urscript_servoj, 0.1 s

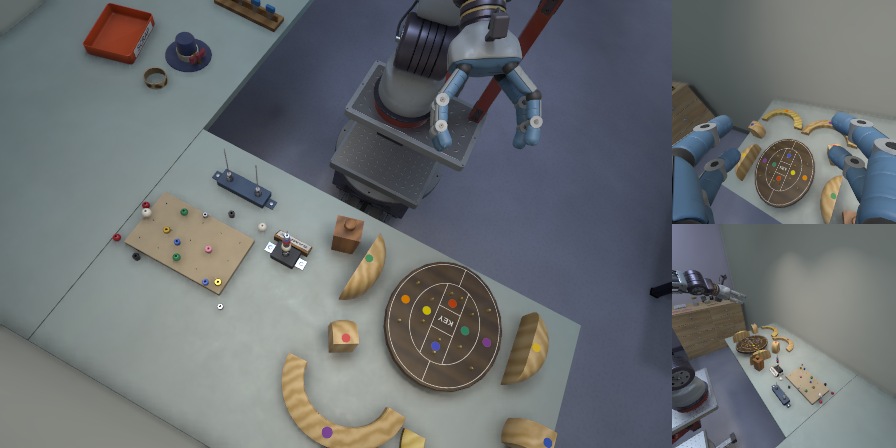R joints -12 -29 130 47 25 48, 685 161 1309, 76 47 -45, 44 -88 -19, 95, tips 18 -57 147, 18 54 147, -18 54 147, -18 -54 147. Torso joints 384. Base. Camera 1119 85 1781, -41 -8 -91, -45 89 12
servoj([-0.2065, -0.5015, 2.2628, 0.8204, 0.4344, 0.8454])
rq_move(63)
set_thumb([0.018, -0.057, 0.147])
set_index([0.018, 0.054, 0.147])
set_middle([-0.018, 0.054, 0.147])
set_ring([-0.018, -0.054, 0.147])
set_torso([0.384])
set_base([0.000, 0.000, 0.0000])

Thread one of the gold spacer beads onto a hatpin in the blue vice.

servoj([-0.1663, -0.4524, 2.1878, 0.5110, 0.4573, 1.2041])
rq_move(92)
set_thumb([0.018, -0.051, 0.147])
set_index([0.018, 0.043, 0.146])
set_middle([-0.018, 0.043, 0.146])
set_ring([-0.018, -0.043, 0.146])
